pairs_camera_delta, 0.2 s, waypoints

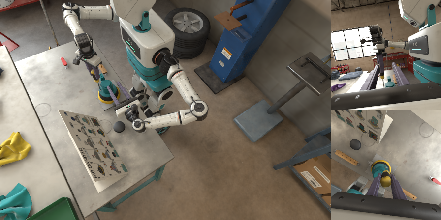R -410 -205 1161, -9 46 88, -85 -50 18, 33. L -271 -125 1055, -55 -78 29, 83 -46 32, 48. Base. Camera 1203, 8 -46 -88

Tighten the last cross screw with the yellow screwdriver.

R: position x=+0 y=+2 z=+4 rotation rx=-2.0 ry=+11.1 rz=+20.5 grip=-33 | L: position x=+0 y=+0 z=+0 rotation rx=+0.0 ry=-0.3 rz=-0.4 | base forward=+0 left=+0 turn_left=+0.0
